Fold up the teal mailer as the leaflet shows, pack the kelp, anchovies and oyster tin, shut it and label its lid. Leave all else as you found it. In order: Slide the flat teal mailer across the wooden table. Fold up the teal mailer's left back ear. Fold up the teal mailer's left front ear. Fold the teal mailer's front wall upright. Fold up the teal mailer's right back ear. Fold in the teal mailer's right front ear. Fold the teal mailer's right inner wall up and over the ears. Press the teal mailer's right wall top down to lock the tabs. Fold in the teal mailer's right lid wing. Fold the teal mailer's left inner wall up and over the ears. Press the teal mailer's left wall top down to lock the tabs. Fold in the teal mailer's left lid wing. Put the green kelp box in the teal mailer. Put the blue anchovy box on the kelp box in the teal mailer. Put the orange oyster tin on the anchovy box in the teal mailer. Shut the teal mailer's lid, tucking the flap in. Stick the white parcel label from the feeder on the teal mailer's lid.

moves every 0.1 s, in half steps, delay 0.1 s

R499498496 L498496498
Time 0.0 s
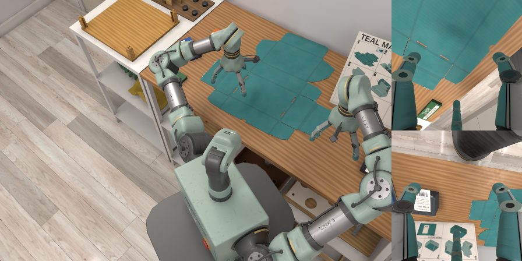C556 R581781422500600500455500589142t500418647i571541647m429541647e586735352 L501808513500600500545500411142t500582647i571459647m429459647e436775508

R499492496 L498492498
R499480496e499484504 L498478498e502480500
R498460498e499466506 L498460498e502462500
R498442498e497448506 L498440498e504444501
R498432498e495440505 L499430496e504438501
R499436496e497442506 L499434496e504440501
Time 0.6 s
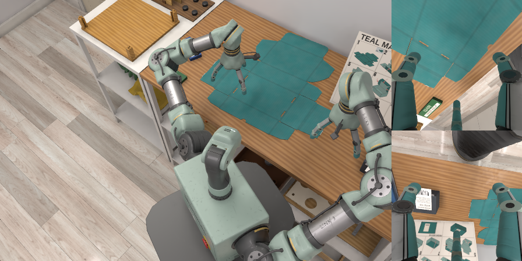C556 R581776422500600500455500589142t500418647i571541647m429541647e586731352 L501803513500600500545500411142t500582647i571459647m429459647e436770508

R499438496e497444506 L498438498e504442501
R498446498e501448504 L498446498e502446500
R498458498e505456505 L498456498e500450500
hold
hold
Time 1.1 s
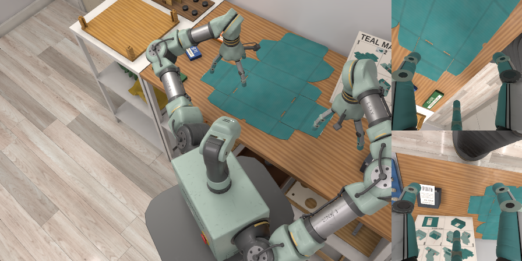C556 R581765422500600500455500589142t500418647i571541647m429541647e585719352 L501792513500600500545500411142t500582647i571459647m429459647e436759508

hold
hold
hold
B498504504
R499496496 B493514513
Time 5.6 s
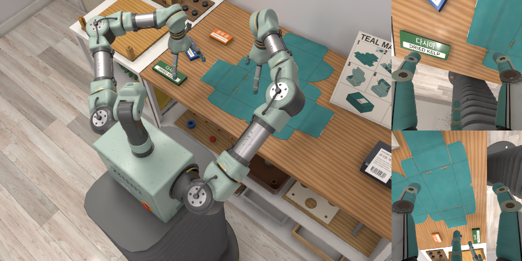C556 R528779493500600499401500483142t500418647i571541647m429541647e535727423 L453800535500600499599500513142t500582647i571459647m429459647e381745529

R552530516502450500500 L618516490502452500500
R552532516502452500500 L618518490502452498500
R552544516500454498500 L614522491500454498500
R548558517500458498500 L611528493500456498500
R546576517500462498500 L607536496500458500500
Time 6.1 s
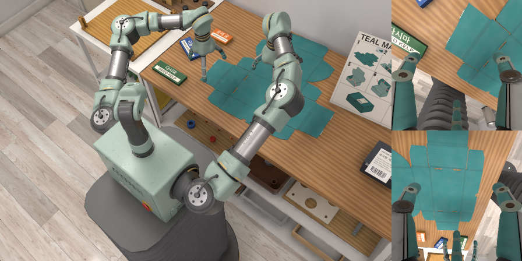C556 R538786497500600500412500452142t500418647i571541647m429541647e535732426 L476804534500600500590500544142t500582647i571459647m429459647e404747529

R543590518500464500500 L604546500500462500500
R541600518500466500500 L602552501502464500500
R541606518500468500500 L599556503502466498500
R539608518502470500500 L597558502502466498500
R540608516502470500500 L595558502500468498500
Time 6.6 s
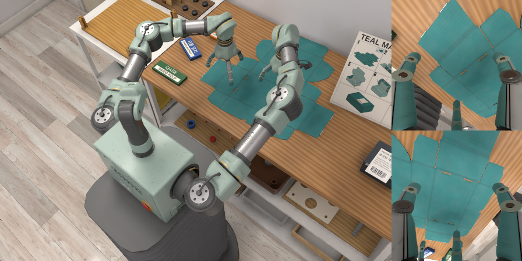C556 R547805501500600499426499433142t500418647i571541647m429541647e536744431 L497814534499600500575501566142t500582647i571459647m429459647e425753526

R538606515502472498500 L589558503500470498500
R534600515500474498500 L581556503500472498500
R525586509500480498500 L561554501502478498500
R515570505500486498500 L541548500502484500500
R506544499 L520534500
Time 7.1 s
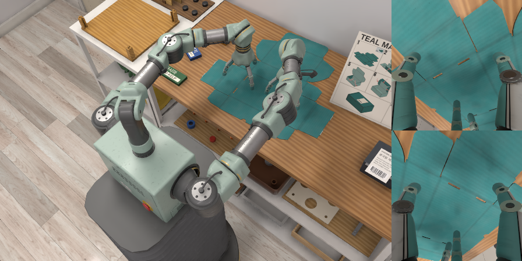C556 R554825505500600500439499421142t500418647i571541647m429541647e534759437 L513826535500600500562500579142t500582647i571459647m429459647e443762517

R500524498
hold
R497500495
hold
hold
hold
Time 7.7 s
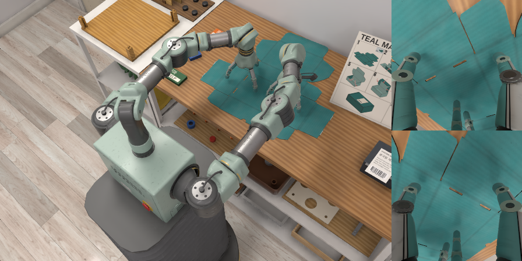C556 R555829506500600500440500420142t500418647i571541647m429541647e533763438 L515829536500600500560500580142t500582647i571459647m429459647e447765515

hold
R496496491 L497496495
R494494489 L495494493
R494494489
hold
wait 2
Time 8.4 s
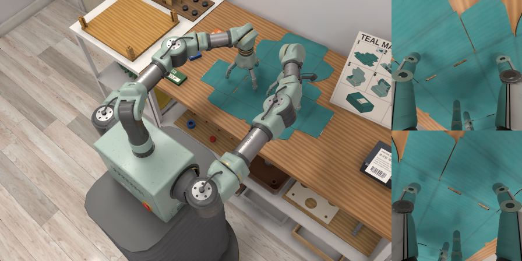C556 R555829505500600500440500420142t500418647i571541647m429541647e534762437 L515829535500600500560500580142t500582647i571459647m429459647e447765515

R499512494 L499512496
R502526492 L500524492
R502534492 L502532492
R501530494 L501530494
R499518496 L499520496
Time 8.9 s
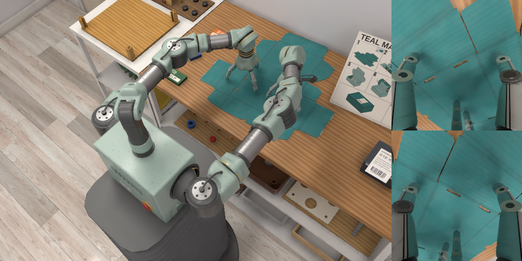C556 R555832504500600500440500420142t500418647i571541647m429541647e535764437 L515832535500600500560500580142t500582647i571459647m429459647e447767515

R497510495
hold
hold
L498504498500500500500
hold
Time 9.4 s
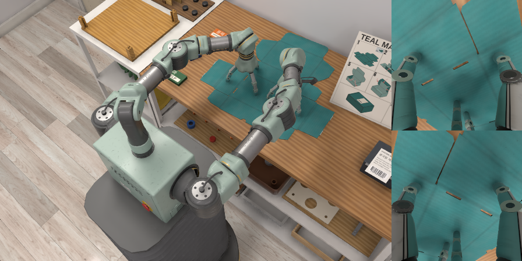C556 R555834504500600500440500420142t500418647i571541647m429541646e534765437 L515834534500600500560500580142t500582646i571459646m429459646e447768515

L497504495
R493504493 L495504493
R490504488 L492504490
R483504481 L485504483
R475506471 L478504475500502500500i499499500m501499500
R467506461500502500500 L470504466t500498500
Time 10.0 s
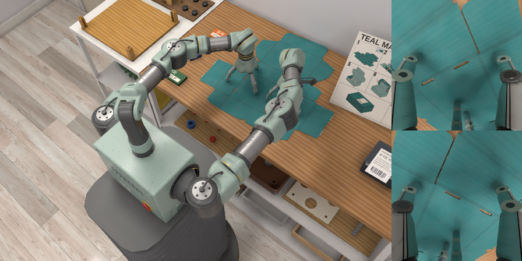C556 R555834503500600500440500420142t500417646i571540647m428540647e536765436 L515834534500600500560500580142t500583646i572460646m428460647e446768515

R458506453i499501500m501501500 L461504458500504500500t500498501
R452504444500504500500t500502500 L455504449i498499501
R447504439t500502501m502502501 L450504444500504500500
R442504432500504500500 L447504439500504500500t500498501i498499501
R437504427500504500500i498502501m503502501 L443504434m502498501
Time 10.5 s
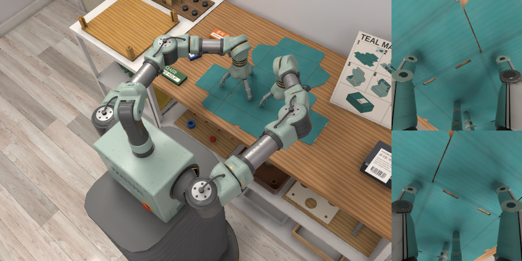C556 R547834495500600500439501421142t500418646i572541646m428540646e545761426 L508834525500600501561499579142t500582647i572459647m428460646e438768521

R433506424t500502501 L440504431500504502500
R432506422498504502500 L436504429500504502500
R432506422498504502500m503502500 L436504431498506502500t500499500i497499500
R433506422498506500500i497500501 L438504431498506500500m503499501
R435506424 L439504433
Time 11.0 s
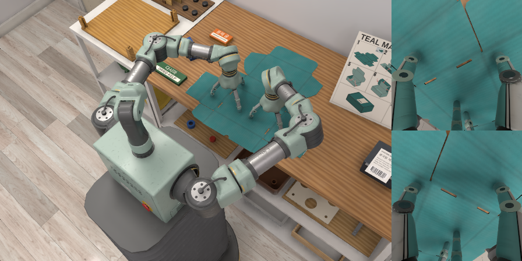C556 R535834481500600500437500423142t500418647i572542646m429541647e552758415 L497834513500600500563500577142t500582647i571459646m428458646e428767525

R438506429500504500500i496500501 L443504436500504500500i498499501
R443506434 L448504441500504502500
R450506440500504502500t500502500 L453504446500504502500m503500500
R457506449i496500501 L460504454i498500501
R464506456m502501501 L464504463
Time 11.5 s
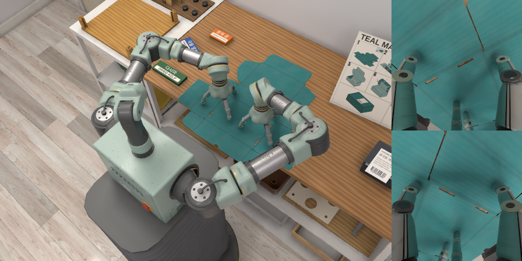C556 R524834469500600501434501424142t500418647i572541646m429542646e555757408 L487834502500600500566500576142t500582647i571458647m429458647e422768528

R472506466498502500500 L473504472500502500500
R480504476 L479504480m502500501
R487504483t500501501m502500501
Rm503500501 Lm501501501
hold
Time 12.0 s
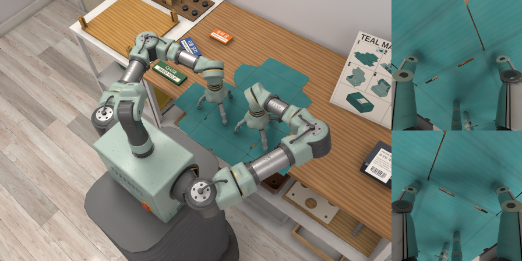C556 R520834464500600500434500425142t500418646i571541646m429541646e556757407 L483834498500600500566500575142t500582647i571459647m430459646e420768528

L495504495t500500501
hold
Lt500499500
R497506493t500502501 Lt500499500
R494506491 L493504495
R490506488500502500500 L489504492t500499500
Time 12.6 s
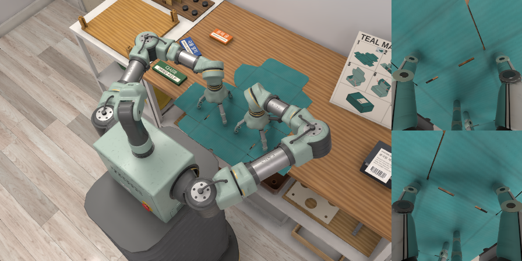C556 R520834464500600500434500425142t500417647i571541646m429541647e556757406 L483834498500600500566500575142t500582647i571460647m429460647e420768528

R487506485t500503501 L486504489500502500500i497499500
R487506485i497500502 L486504489m501499500
R488506488
hold
Rt500502500
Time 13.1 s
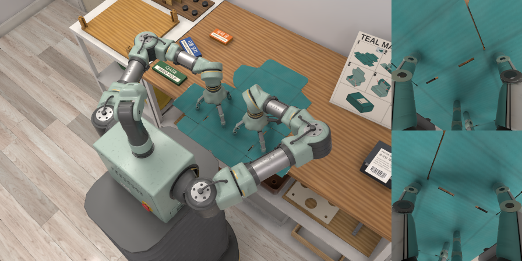C556 R519834463500600500433500426142t500418647i571541647m429541647e556758406 L482834496500600500567500574142t500582646i570459646m429459646e419768529

Li498499501
hold
Ri497500501 Li499499501
R495504493m501501501 L494498497
R492494488i496501500 L496466501494492499500
R485486481t500501501 L497432506487484495500m501499501
R475482469i497501500 L497416514481474494500
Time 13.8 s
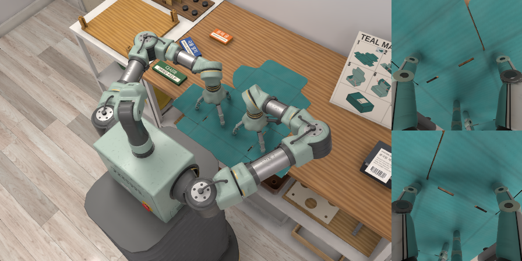C556 R518834462500600500433500426142t500419647i570540647m429541647e556757406 L481832496500600499566501575142t500582647i570458647m430459647e419768529

R471484460500498500500t500499500i500501500m501501500 L495424517475470493500t500501500i501501499
R474498465i503500499m499500499 L492442521473466495500m500501500
R484514477500498500500m499499499 L491456525470462496500
R492522490502498498500 L490464529468462498500i501500500
R497522495507498495500i501500500 L490468533468460498500
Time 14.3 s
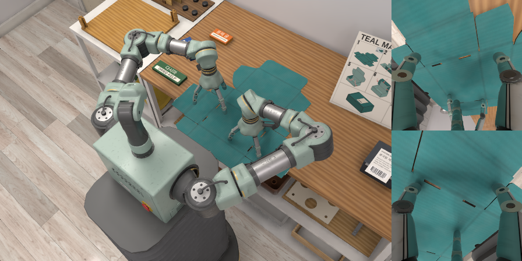C556 R514833456500600500434500425142t500419647i570541647m430541647e557757404 L481820500506598482548513587142t500582647i570459646m430459647e411766531

R498514498510500492500i501500500 L490468533468462496500
R497512495512500488500 L489470535468462496500
R497512493515500487500t500499500m499499500 L491470537468462496500
R497512493517500485500i500499501 L492470539468462498500
R499512496518500483500 L492474541468462498500
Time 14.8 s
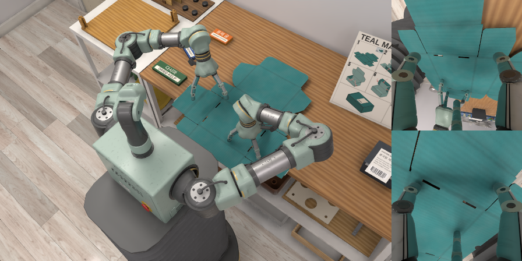C556 R513834456506600507434509425142t500418647i571542646m429541646e557757404 L479814506515592464525532591142t500582647i571459647m430459647e402769532

R499512496517500485500 L494480542468462498500
R499512496512500488500i499499500 L498492542465464499500
R500512498510500492500 L504502544463466501500
Ri499499500m499499500 L505510546461468503500
L505514546461470503500
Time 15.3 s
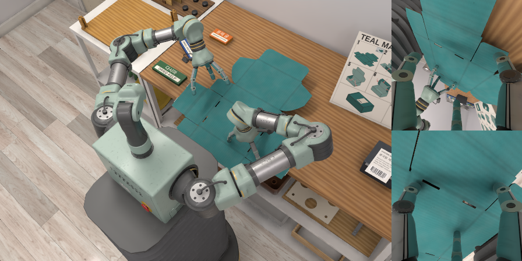C556 R513834456514598516435521427142t500418647i572541646m429541646e557757404 L479811514526582449503552585142t500582647i571459647m430459647e395774532

L506522542461470503500
Ri498498501 L509528536463472503500
Rm498498500 L517534516472478497500
Ri498498502 L523538494485484491500
L528532469505490485500
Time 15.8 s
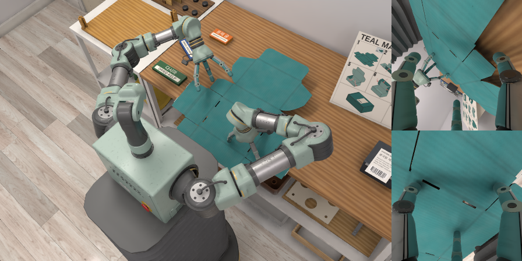C556 R513834456514598517435522427142t500418647i572541646m429541646e557757404 L481816521536568436489571569142t500582647i571459647m430459647e395781532

Rt500500499 L527520454518494479500
L521490453520498479500
L513464462
Rt500501500i497498501 L510440467t500498501
Rt500501501 L512430468503500496500
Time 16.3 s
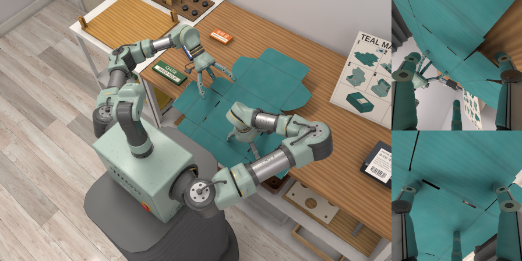C556 R513834456514598516435522427142t500417646i572541647m429541646e557756404 L485817515546568443494566575142t500585645i571459647m430459647e391786531

L519430463t500496502
L526436460t500496501
Rt500502501i497497502m499498501 L535448456
L542458453
Ri497497502 L551474449
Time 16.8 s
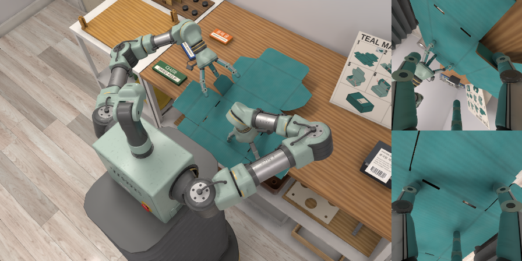C556 R513834456514598517435522427142t500417646i572542646m429541647e557756404 L489805508546568444494566575142t500582646i571459647m430459647e394782532

L555488449t500498501
Rt500502501i496497502 L556506450
Rm499498500 L555522456
L552538463
Rt500502501m500498499 L546546470
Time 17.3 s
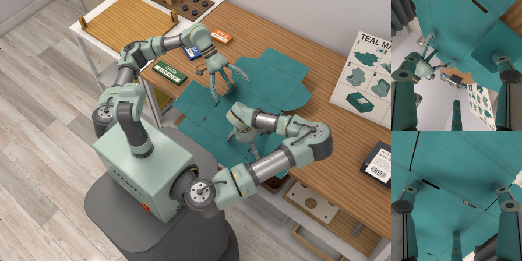C556 R513834456514598517435522427142t500418646i571542646m428541647e557756404 L500805498546569444494566575142t500581647i571459647m430459647e404782531

Ri496496501 L532538480
Ri496496502
Rt500502501
Lt500501500
Rm501498501
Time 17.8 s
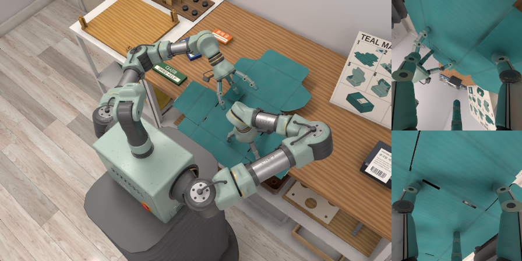C556 R513834456514598516435522427142t500418647i572542646m428541646e557756404 L505810495546569444494566575142t500580647i571459647m430459647e409786529

Ri495496502
Rm501498502
Lt500501499
Ri495495503 L502500500
Rm502498501 Lt500501499
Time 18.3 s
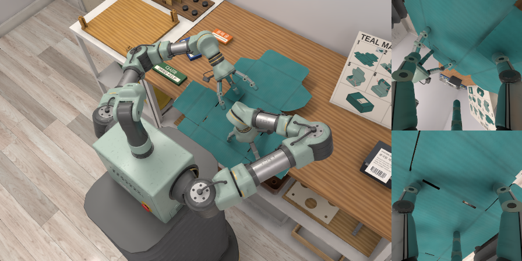C556 R513834456514598516435522427142t500418647i571542646m428541647e557756404 L505810495546568444494566575142t500581647i571459647m430459647e409786529

hold
Lt500502500
hold
Ri494495503 L500498500
Lt500501499
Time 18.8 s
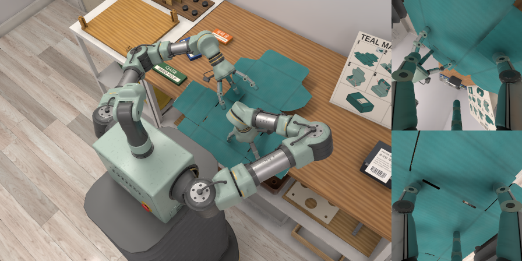C556 R513834456514598516435521427142t500418647i572541646m428541646e557756404 L505811496546568444494566575142t500582647i571459647m430459647e409786529

hold
Rm502498501 L494480501
Rt500503500 L482450501
L464420505501504496500
Rm503498502 L447406512504508491500
L430414523505512483500t500499501
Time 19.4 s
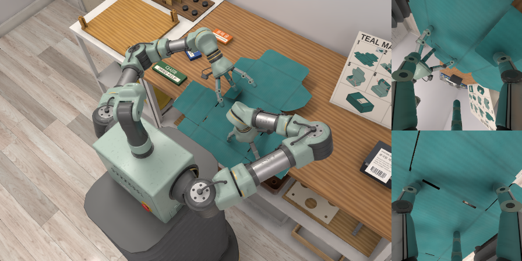C556 R513834456514598516435522427142t500418646i572541646m428541646e557756404 L503805496546568443495566575142t500583646i571459647m430459647e408783530

Rt500503502i493494503m503497502 L417438539509518473500
L413474552512522470500
L417508563512524468500
L437544561507522473500
L469578555499518484500
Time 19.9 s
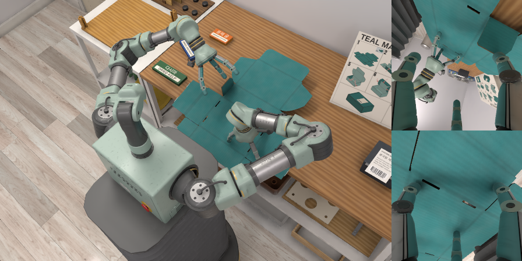C556 R513834456514598516435522427142t500418646i571541646m428541647e557756404 L488795504551564442514560579142t500582647i571459647m430459647e392780532

L497602546489514492500
Rm503498501 L515616538484510499500
L528608524484508501500
L535586507487504502500
R504514501500498500500 L543556486
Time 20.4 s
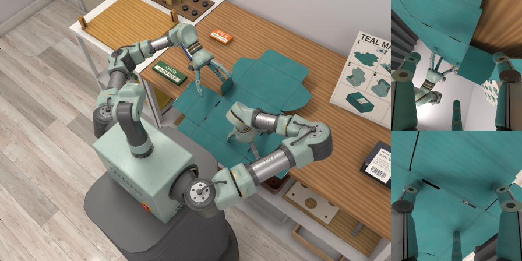C556 R513834456514598516435522427142t500418647i572541646m429541646e557756404 L486813513549557434526563573142t500582647i571459647m430459647e391789530

R504520501495498505500 L551530467496502501500
R506522503490498508500 L542514463501504494500
R506524503485500513500i492494504m504498502 L522510472505510485500
R506524503483500515500 L499504482506514477500
R506526503481500515500 L484490489505516474500
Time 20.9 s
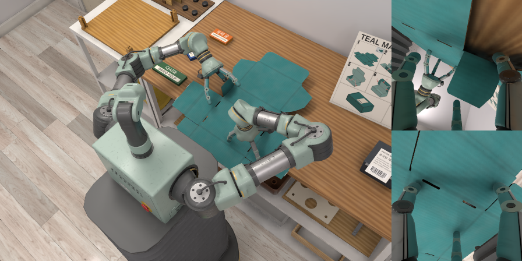C556 R513834456511599512435516426142t500418647i572541646m428541646e557757404 L493820509548554431529565570142t500583647i571459647m430459647e398794529

R506526501483498515500m504497502 L478476486503516476500
R504526501485498513500 L475466483502514480500t500496501
R504526499488498510500 L473460481500514480500t500494502
R502526498 L469460480500516480500t500491503
Rt500504501i491494503 L466464477500518480500t500490504
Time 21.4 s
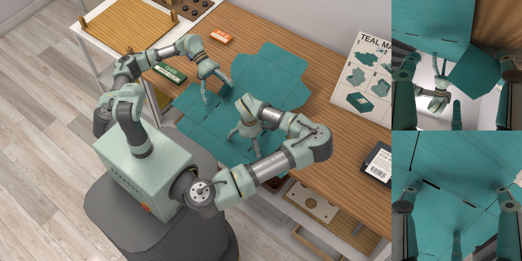C556 R513834456502600503434504425142t500418647i572541647m429541646e558758403 L489818507549548428544558569142t500588644i571459647m430459647e394796528

R502526498493500503500 L462468474499518482500t500490504
L468474476501516484500t500489504
Rm504496502 L479480480
Ri490494504 Lt500490504
Rt500503502m503495502 Lt500491504
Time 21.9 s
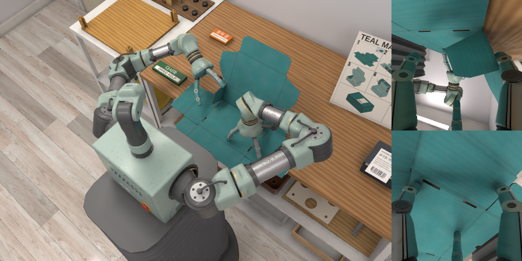C556 R513834457501600502434502424142t500418646i572541646m430542646e558758404 L483813503547543423556553564142t500583646i571459647m430459647e389796528

Lt500492503
Ri489494505
Rm503494502
L499494496t500494502
L503498496500500502500t500495502
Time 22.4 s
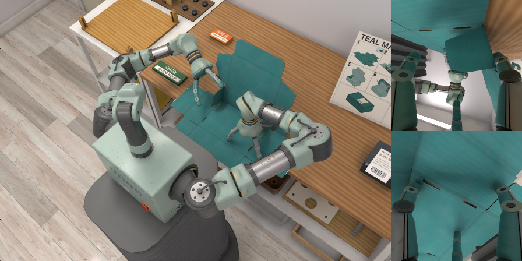C556 R513834457501600501435501424142t500418647i572541646m429542646e557758404 L482813503547543423557552563142t500580647i571459647m430459647e388796528

Ri489494504 L519510508498490510500
Ri488494504 L536524515499482518500t500496501
Rm503493503 L547540521499476524500
Rt500503501 L540548524501478527500
L517538530501482525500t500499501
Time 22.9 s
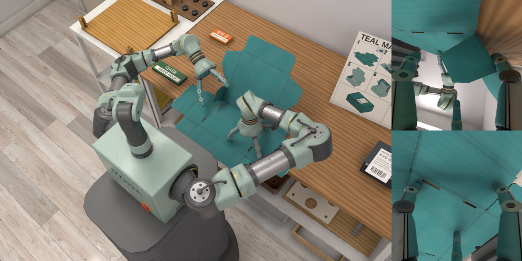C556 R513834456500600500435500424142t500418647i571541646m429542646e557758404 L487817506549547427547556568142t500579648i571459647m430459647e391796528

Ri488493505 L487518536504488519500
L453488534508494510500t500501500
Rm504493502 L428462527512500500500t500501499
L413444508518508491500t500503499
L409440485521514484500t500503499
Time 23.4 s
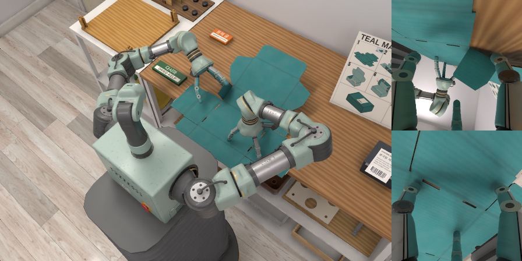C556 R513834456500600500435500424142t500418647i571541647m429541647e557758404 L482818512549554432538557573142t500579648i571459647m430459647e388793529

L418458462525520478500
L429480446527522475500
Rt500504501 L437500437530524473500
L439510433530526471500
L438514431530528471500
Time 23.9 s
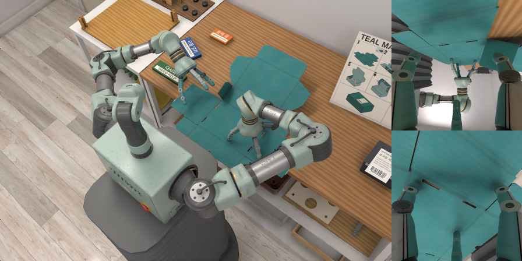C556 R513834456500600500435500424142t500418646i571541647m429541646e557758404 L466812504550558436555536575142t500582647i571459647m430459647e371789527

L438518429530528471500
Rm504492503 L440526431528526473500
Ri487494504 L447538437525522476500
L459562447517514485500
Rt500505502m505492503 L473578460510508492500
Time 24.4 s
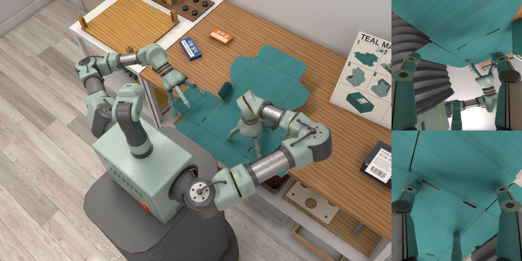C556 R513834456500600500435500424142t500417646i571541647m429541646e557758404 L454817492550561439572511569142t500582647i571459647m430459647e357788523

L486564475
L494538487
hold
hold
hold
